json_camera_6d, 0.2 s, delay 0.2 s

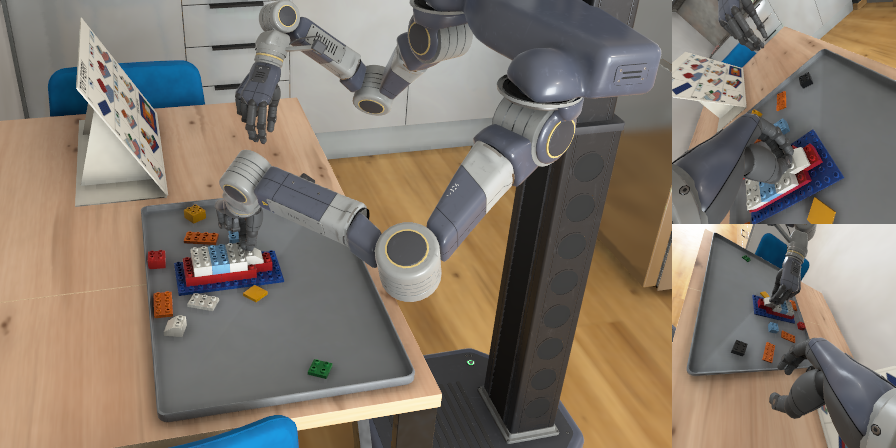R -149 -194 1712, -2 84 54, -36 50 -79, 36, tips 15 21 124, 23 73 126, 6 72 126, -10 40 66, -21 39 60. L -159 38 1499, -3 84 54, 24 53 -81, 0, tips 16 -45 121, 23 -54 123, 6 -51 121, -9 -41 57, -22 -41 52. Base. Camera 907, 2 -84 -54
{"right": {"position": [-0.149, -0.194, 1.712], "rotation": [0.935, 0.210, -0.287, -0.355, 0.500, -0.790], "gripper": 0.036, "thumb": [0.015, 0.021, 0.124], "index": [0.023, 0.073, 0.126], "middle": [0.006, 0.072, 0.126], "ring": [-0.010, 0.040, 0.066], "little": [-0.021, 0.039, 0.060]}, "left": {"position": [-0.159, 0.038, 1.499], "rotation": [0.971, -0.109, 0.215, 0.240, 0.534, -0.811], "gripper": 0.000, "thumb": [0.016, -0.045, 0.121], "index": [0.023, -0.054, 0.123], "middle": [0.006, -0.051, 0.121], "ring": [-0.009, -0.041, 0.057], "little": [-0.022, -0.041, 0.052]}, "base": [0.000, 0.000, 0.000]}

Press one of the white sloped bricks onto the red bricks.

{"right": {"position": [-0.149, -0.194, 1.711], "rotation": [0.935, 0.210, -0.287, -0.355, 0.501, -0.789], "gripper": 0.036, "thumb": [0.015, 0.021, 0.124], "index": [0.023, 0.073, 0.126], "middle": [0.006, 0.072, 0.126], "ring": [-0.010, 0.040, 0.065], "little": [-0.021, 0.039, 0.060]}, "left": {"position": [-0.159, 0.018, 1.483], "rotation": [0.970, -0.112, 0.214, 0.241, 0.526, -0.816], "gripper": 0.012, "thumb": [0.015, -0.033, 0.124], "index": [0.023, -0.060, 0.126], "middle": [0.007, -0.060, 0.126], "ring": [-0.010, -0.041, 0.063], "little": [-0.021, -0.039, 0.057]}, "base": [0.000, 0.000, 0.000]}
